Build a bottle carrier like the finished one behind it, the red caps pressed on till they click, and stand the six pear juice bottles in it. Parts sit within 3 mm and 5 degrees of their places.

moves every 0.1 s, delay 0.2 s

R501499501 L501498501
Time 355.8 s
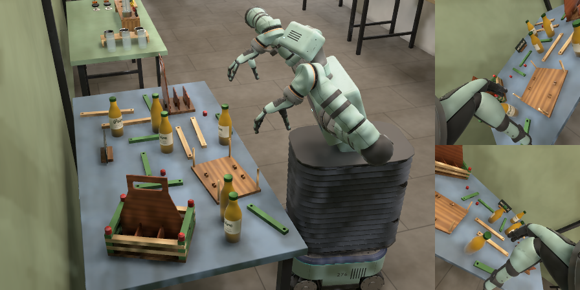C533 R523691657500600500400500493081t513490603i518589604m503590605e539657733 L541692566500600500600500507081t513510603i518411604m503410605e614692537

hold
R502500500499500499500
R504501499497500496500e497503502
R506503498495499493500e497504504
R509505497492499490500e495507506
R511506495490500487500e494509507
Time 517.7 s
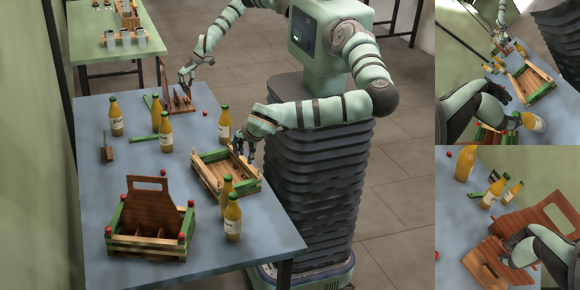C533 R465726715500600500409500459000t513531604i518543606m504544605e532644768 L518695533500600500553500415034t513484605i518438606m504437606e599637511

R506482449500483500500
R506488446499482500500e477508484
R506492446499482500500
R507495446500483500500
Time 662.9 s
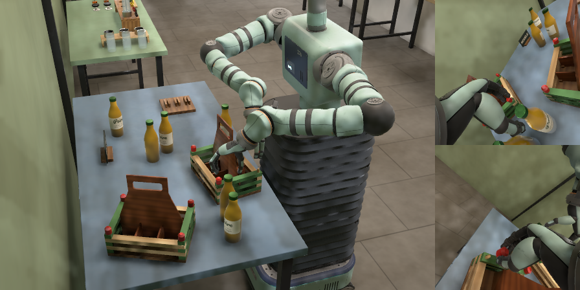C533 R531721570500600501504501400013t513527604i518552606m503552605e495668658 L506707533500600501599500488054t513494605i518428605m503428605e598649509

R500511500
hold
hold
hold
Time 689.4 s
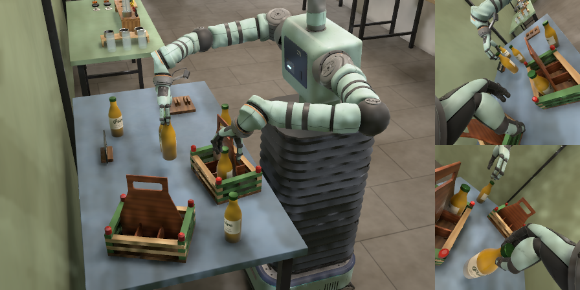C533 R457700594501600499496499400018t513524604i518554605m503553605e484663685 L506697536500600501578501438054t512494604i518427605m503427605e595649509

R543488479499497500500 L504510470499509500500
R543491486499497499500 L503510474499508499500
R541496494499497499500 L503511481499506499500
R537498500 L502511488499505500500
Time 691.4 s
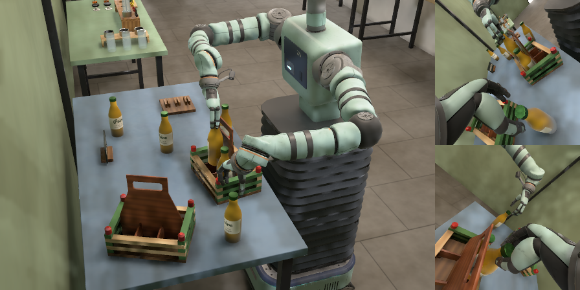C533 R496697582502600497504497400018t513524604i518554605m503553605e485659679 L509707513500600500562500421054t512494604i518427605m503427605e592658509

R503522504
R502521504
R501518502
R501514501
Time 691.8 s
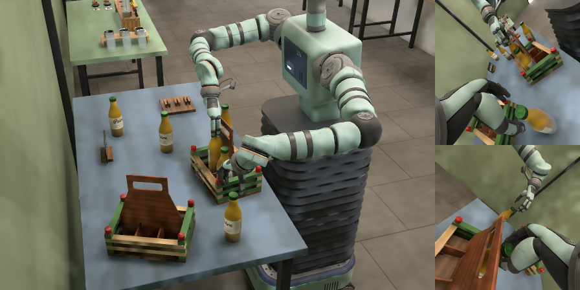C533 R496706583501600496504496400018t513524604i518554605m503553605e485665681 L509707513500600500562500421054t512494604i518427605m503427605e592658509

R501508502
R501505502
R501502502
R501501501
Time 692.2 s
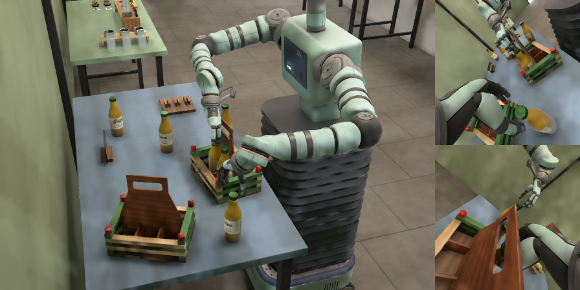C533 R497713583501600496504496400018t513524604i518555605m503553605e486670681 L509707513500600500562500421054t512494604i518427605m503427605e592658509

R501500501
R501500501
hold
R501499502
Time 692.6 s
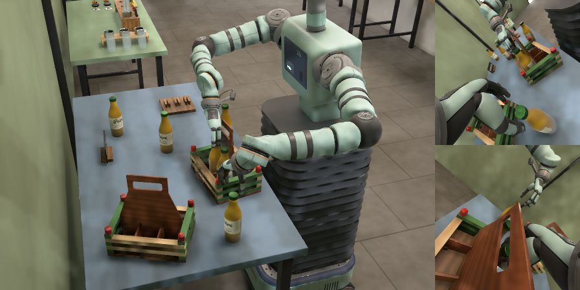C533 R497715583501600496504496400018t513524604i518554605m503553605e486671681 L509707513500600500562500421054t512494604i518427605m503427605e592658509

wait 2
R501500502t501510497i499492498m500498499
Rt500503499i500497499m500499499
R500500501t500499500i500501500m500501500
R500500501t500499500i500501500m500501500
Rt500498500i500502500m500502500
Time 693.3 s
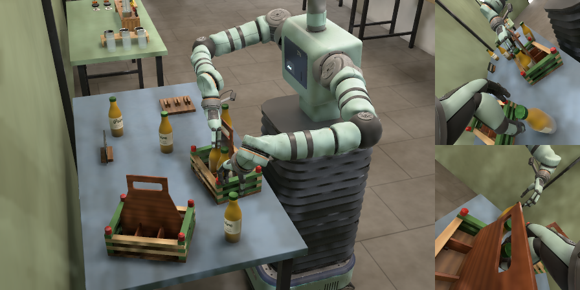C533 R497716583501600496504496400019t513524604i518555605m503554605e486671681 L509707513500600500562500421054t512494604i518427605m503427605e592658509

Rt500497500i500502500m500503500
Rt500494500i500506500m500507500
Rt500494500i500508499m500508500
hold
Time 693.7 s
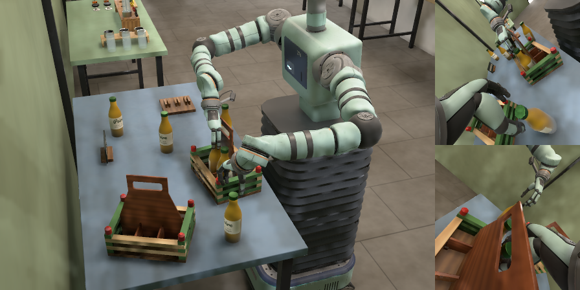C533 R497716583501600496504496400024t513521604i518558606m503557605e486671681 L509707513500600500562500421054t512494604i518427605m503427605e592658509

Ri499502500
R501497501t500497500i499501500m500502500
R501490501t500492501i500506501m500507501
R501480502t500490500i500508500m500509500
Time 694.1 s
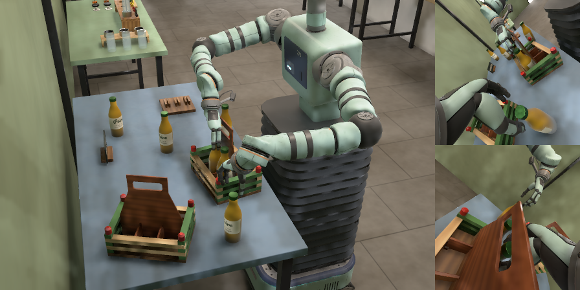C533 R497716583501600496504496400036t513516604i518565605m503564605e486671681 L509707513500600500562500421054t512494604i518427605m503427605e592658509

R500469503t500492500
R497462506500501500500
R488462515500502500500
R478467524501503500500
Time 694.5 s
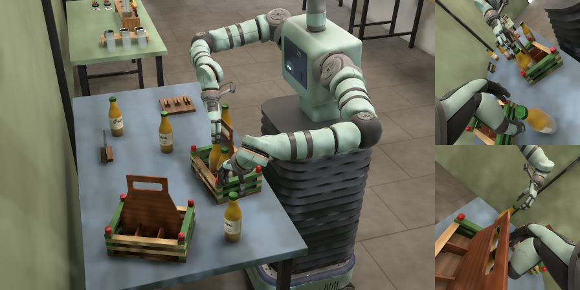C533 R496706583501600496504496400053t513507604i518572605m503572605e485667681 L509707513500600500562500421054t512494604i518427605m503427605e592658509

R471476531501503500500
R467486536501503500500
R466493538
R466498537501503500500
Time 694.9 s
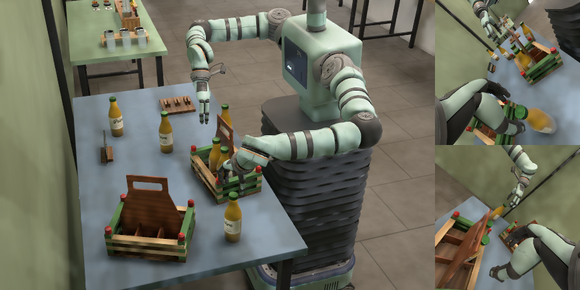C533 R486694594501600497500497400054t513506604i518573605m503573605e483658690 L509707513500600500562500421054t512494604i518427605m503427605e592658509

R466501537501503500500
R466503537501503501500
R466505537501503501500
R467507536501503500500
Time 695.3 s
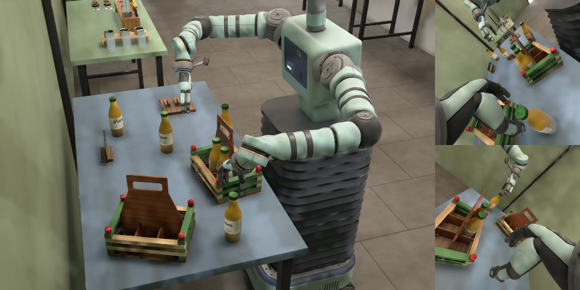C533 R470694610501600498496498400054t513506604i518573605m503573605e483658705 L509707513500600500562500421054t512494604i518427605m503427605e592658509

R470509533501503500500
R473511530
R477513525501502500500
R482515520501502500500
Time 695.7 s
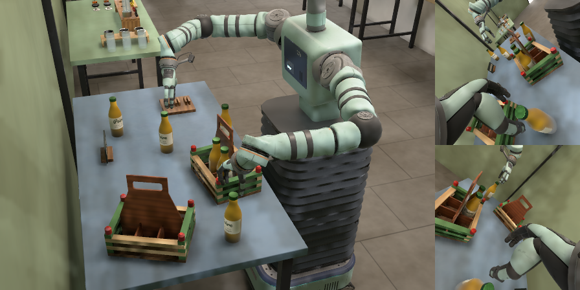C533 R456698625500600499491499400054t513506604i518573605m503573605e485661715 L509707513500600500562500421054t512494604i518427605m503427605e592658509

R489517513501502501500
R495517507
R499510504
R501502502
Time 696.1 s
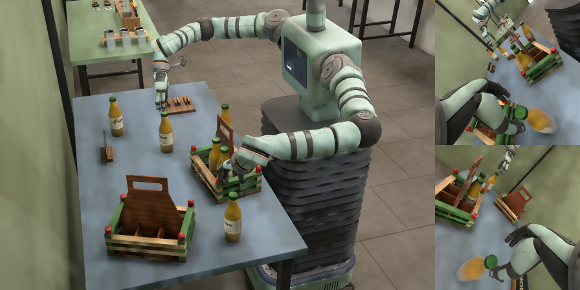C533 R449706632500600500489500401054t513506604i518573605m503573605e486664719 L509707513500600500562500421054t512494604i518427605m503427605e592658509

hold
hold
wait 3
R501506503t500507500i500494500m501495500
R501514504t500513500i500488500m501489500
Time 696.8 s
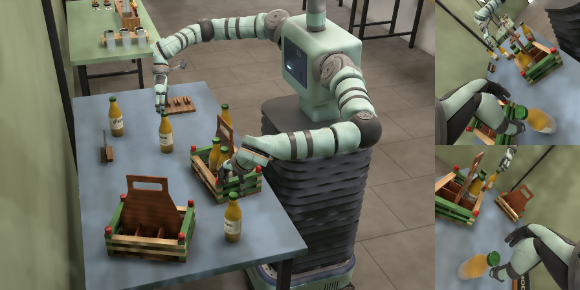C533 R449707633500600500489500401054t513506604i518573605m503573605e486666719 L509707513500600500562500421054t512494604i518427605m503427605e592658509

R501519503t500513500i500488500m500488500
R501521502t500511500i500488500m500488500
R501516502t500510500i500490500m500489500
R501509502t500502500i500498500m500499500
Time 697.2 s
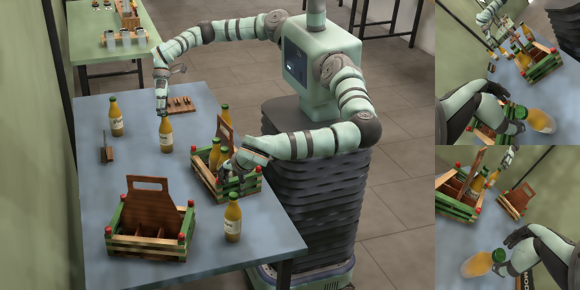C533 R449713633500600500489500401035t513516604i518563605m504564605e487669719 L509707513500600500562500421054t512494604i518427605m503427605e592658509

R501503501t501511497i500493498m500497499
Rt502519493i499488496m500495498
Rt502524490i499484494m500492497
R501499501t502522492i499484494
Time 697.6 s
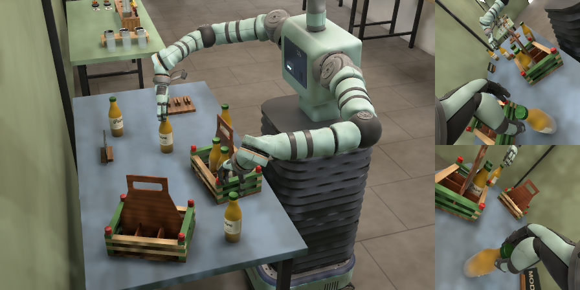C533 R449718634500600500489500401022t513522604i518556605m504557605e487672719 L509707513500600500562500421054t512494604i518427605m503427605e592658509

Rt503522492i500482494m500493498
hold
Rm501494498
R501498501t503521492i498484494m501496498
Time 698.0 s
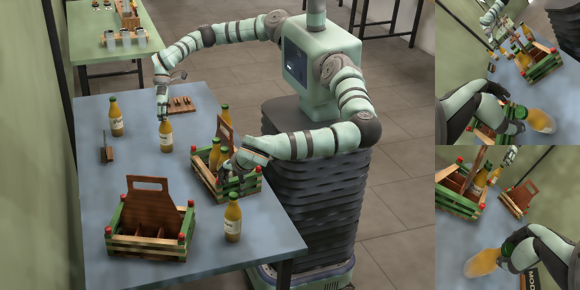C533 R449718633500600500489500401017t512525603i518555605m503554604e488672719 L509707513500600500562500421054t512494604i518427605m503427605e592658509

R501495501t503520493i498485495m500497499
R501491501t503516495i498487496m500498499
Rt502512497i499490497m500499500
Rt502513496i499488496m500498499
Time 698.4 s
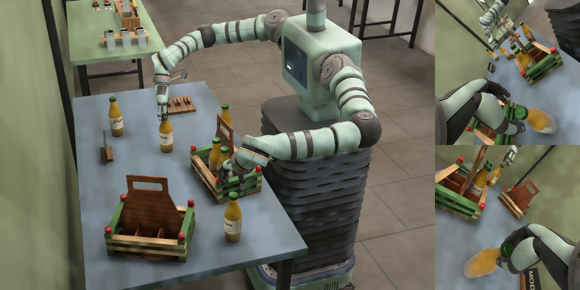C533 R449718634500600500489500401017t512525604i518555605m503553604e487671719 L509707513500600500562500421054t512494604i518427605m503427605e592658509

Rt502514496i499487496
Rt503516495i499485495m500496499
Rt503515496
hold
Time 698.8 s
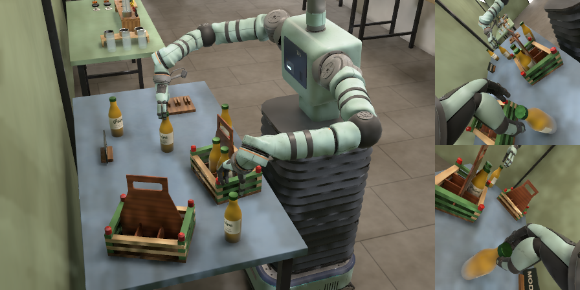C533 R449717634500600500489500401016t512525604i518555605m503552604e487671719 L509707513500600500562500421054t512494604i518427605m503427605e592658509

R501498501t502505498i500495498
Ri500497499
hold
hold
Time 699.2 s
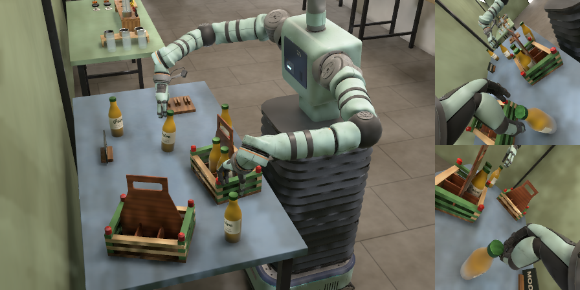C533 R449716633500600500489500401000t514536601i518545602m503549603e487671719 L509707513500600500562500421054t512494604i518427605m503427605e592658509

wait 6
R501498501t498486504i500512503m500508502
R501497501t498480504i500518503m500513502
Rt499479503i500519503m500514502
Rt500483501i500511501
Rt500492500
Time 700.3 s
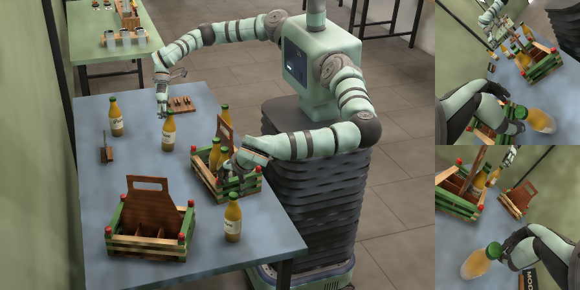C533 R449716633500600500489500401022t512524604i518557605m503558605e487671719 L509707513500600500562500421054t512494604i518427605m503427605e592658509

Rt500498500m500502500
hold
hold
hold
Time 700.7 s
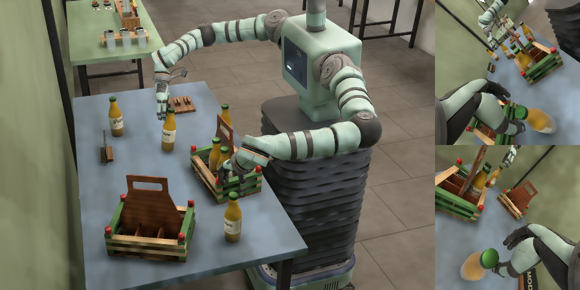C533 R449716633500600500489500401039t512513605i518564606m503564605e487671719 L509707513500600500562500421054t512494604i518427605m503427605e592658509

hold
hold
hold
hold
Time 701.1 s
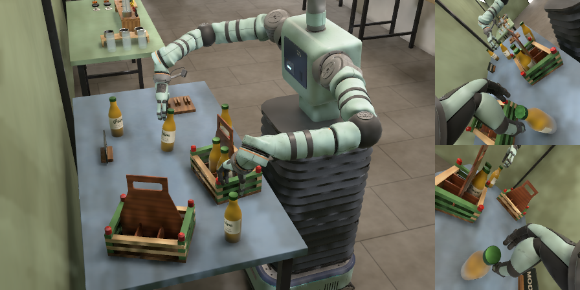C533 R449716633500600500489500401038t512514605i518564606m503565605e487671719 L509707513500600500562500421054t512494604i518427605m503427605e592658509

hold
R500492501t500496500i500504500m500504500
R501485501t500492500i500508500m500508500
R501480501
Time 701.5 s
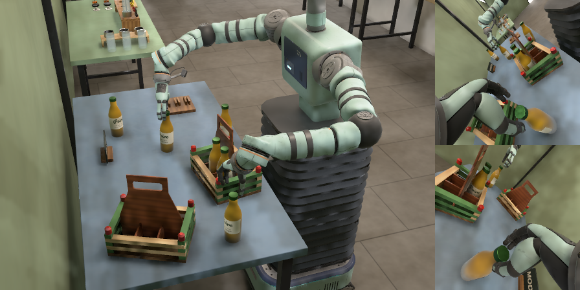C533 R449716633500600500489500401038t513514605i518564606m503565605e487671719 L509707513500600500562500421054t512494604i518427605m503427605e592658509

R501479501
R501485502
R501493502
hold
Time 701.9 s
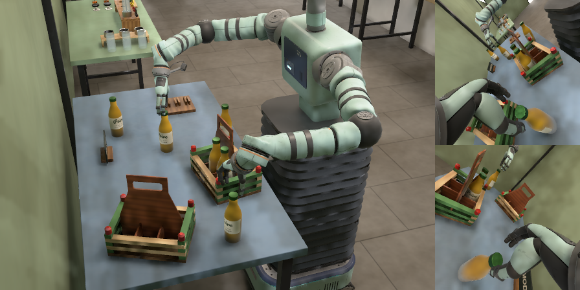C533 R449709633500600500489500401053t512507605i518572606m503572605e487667720 L509707513500600500562500421054t512494604i518427605m503427605e592658509

R500499501
hold
hold
hold
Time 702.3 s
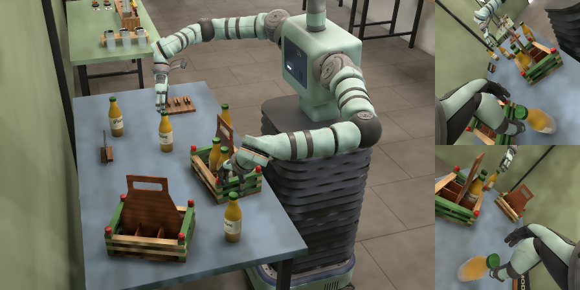C533 R449707633500600500489500401054t512506605i518572606m503572605e486666720 L509707513500600500562500421054t512494604i518427605m503427605e592658509

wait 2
R501502503t500506500i500496500m500494500
R501506505t500512500i500490500m500489500
R500508506t500512500i500489500m500488500
R500509505t500511500i500489500m500488500
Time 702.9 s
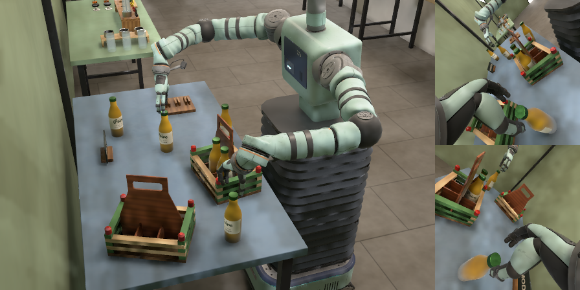C533 R449709634500600500489500401045t512511605i518568606m503568605e487667720 L509707513500600500562500421054t512494604i518427605m503427605e592658509

R501514503t500511500i500488500m500489500
R501519502t500506500i500493500m500495500
R501516501t500501500i500495500m500496500
R501510501t501509497i500493497m500497498
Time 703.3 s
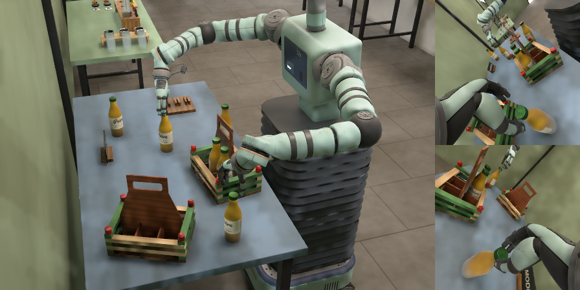C533 R449715635500600500489500401022t512521605i518556606m503555606e488671721 L509707513500600500562500421054t512494604i518427605m503427605e592658509

R501504501t502517494i499488495m500495497
Rt502520493i499488495m500495497
hold
Rt502521492i499486495m501493498
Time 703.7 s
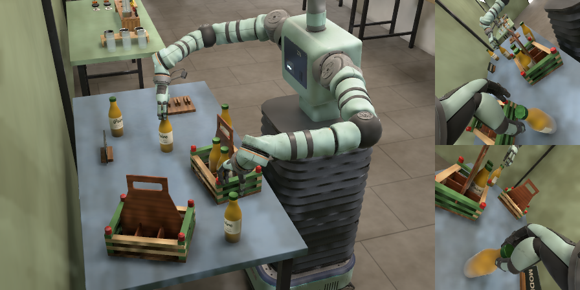C533 R449718635500600500489500401017t513524604i518553605m503553604e488672720 L509707513500600500562500421054t512494604i518427605m503427605e592658509

hold
Rt502520493m501494498
R500495501t502519494
R500492502i500487496
R501492501t501518494i500488496
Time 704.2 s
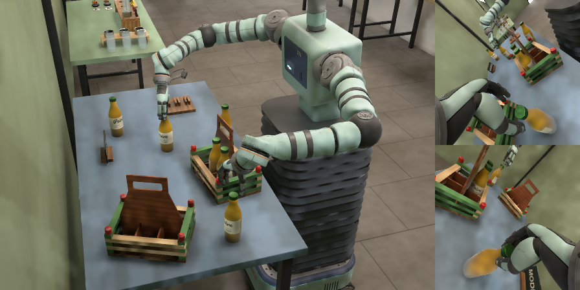C533 R449718635500600500489500401017t513524604i517553605m503553605e488672720 L509707513500600500562500421054t512494604i518427605m503427605e592658509

Rt501517494m500495498
R502496501500500500500t501515495i499489496
Rt501514496i499490497
Rt503514496m500495499
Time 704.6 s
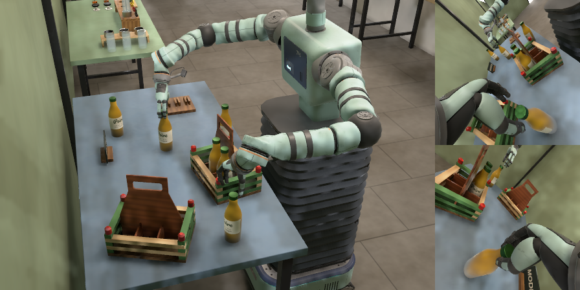C533 R449717635500600500489500401017t512524604i518553605m503553605e488671721 L509707513500600500562500421054t512494604i518427605m503427605e592658509

hold
Rt504514496
Rt503514496m501496498
Rt502514496
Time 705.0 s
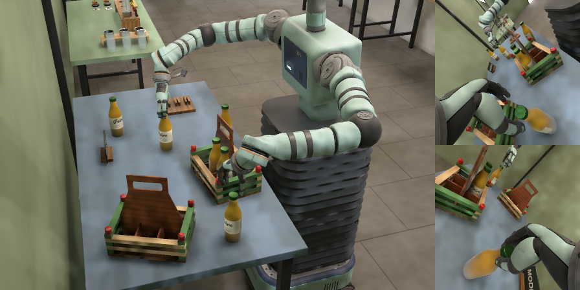C533 R449716635500600500489500401017t513524604i518554605m503553605e488671721 L509707513500600500562500421054t512494604i518427605m503427605e592658509

Rt500514496
hold
hold
hold
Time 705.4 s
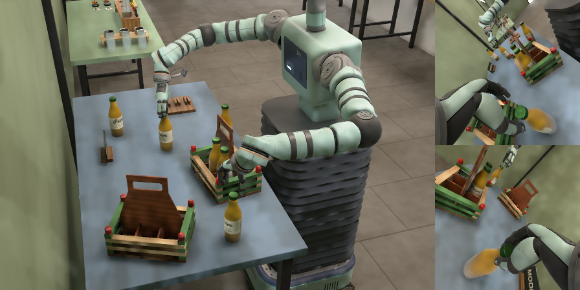C533 R449716635500600500489500401017t514523604i518553605m503553605e488671721 L509707513500600500562500421054t512494604i518427605m503427605e592658509

hold
R501493501
R502488500
R505481496500499500500
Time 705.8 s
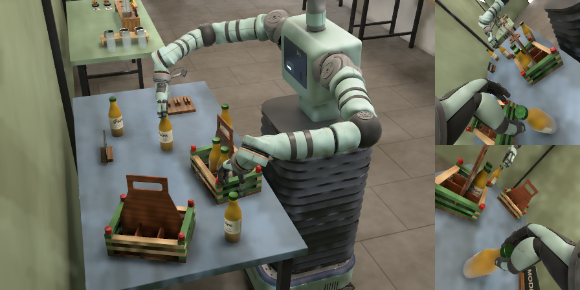C533 R449716635500600500489500401018t513523604i518553605m503553605e488671721 L509707513500600500562500421054t512494604i518427605m503427605e592658509

R509474492500498500500e495485495
R515470485500498500500e494482491
R521467479499498500500
R525467474499497500500
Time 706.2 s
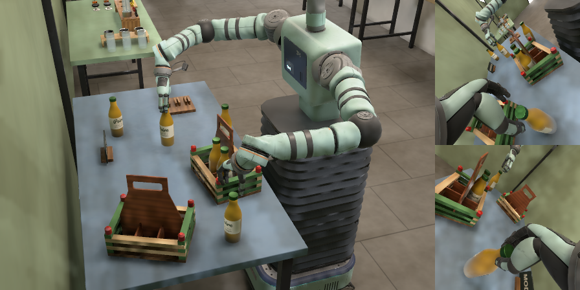C533 R451708632500600500491500400018t513523604i518553605m503553605e487667720 L509707513500600500562500421054t512494604i518427605m503427605e592658509

R527470471500496499500
R529472469500497499500
R530475468499497500500
R531478468499497500500
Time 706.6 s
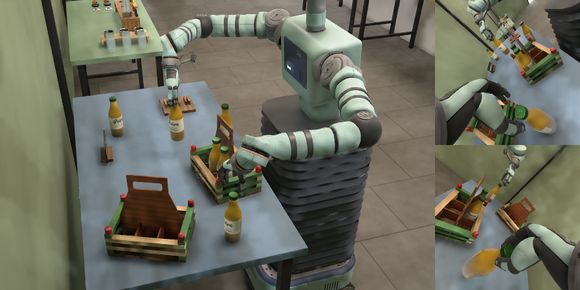C533 R462695620501600500495500400018t513523604i518553605m503553605e484660714 L509707513500600500562500421054t512494604i518427605m503427605e592658509

R531480469499497500500
R531486472499497500500
R530493475499497500500
R527501480499497500500
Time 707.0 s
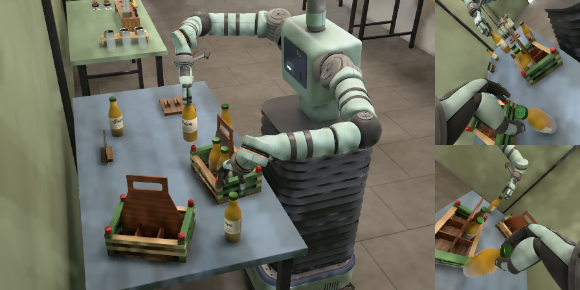C533 R477687604501600500500500400018t513523604i518553605m503553605e482653700 L509707513500600500562500421054t512494604i518427605m503427605e592658509

R523508486
R518514493500498500500
R513515498
R508512501
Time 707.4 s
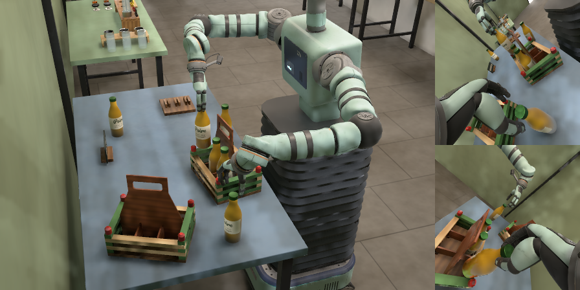C533 R486690597500600499503499400018t513523604i518553605m503553605e482653694 L509707513500600500562500421054t512494604i518427605m503427605e592658509

R505507502499499500500
R502503502
R501499502
hold
